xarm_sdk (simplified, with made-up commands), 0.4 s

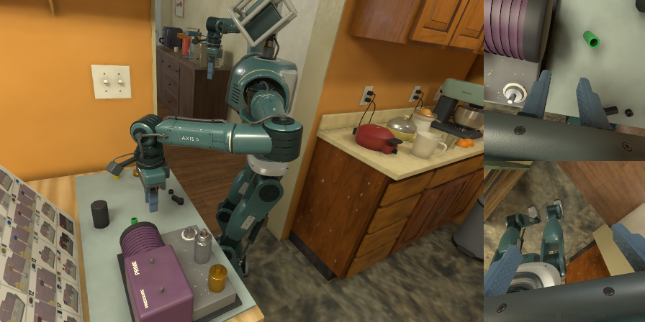R 252 -244 346, 0 0 -100, 0 -100 0, 110. L 330 494 141, 0 -1 -100, 50 -87 0, 32. Base. Camera 157 1067 604, -8 -88 -47, -99 1 13
right.set_servo_cartesian([251.7, -243.6, 345.5, 179.9, -0.2, 0.1])
right.set_gripper_position(850)
left.set_servo_cartesian([329.8, 493.8, 140.8, 179.7, 0.3, 29.8])
left.set_gripper_position(248)
base.move(0.0, 0.0, 0.0)

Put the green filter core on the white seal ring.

right.set_servo_cartesian([251.9, -243.4, 345.7, 179.9, -0.2, 0.1])
left.set_servo_cartesian([378.8, 483.1, 110.1, 179.7, 0.1, 29.8])
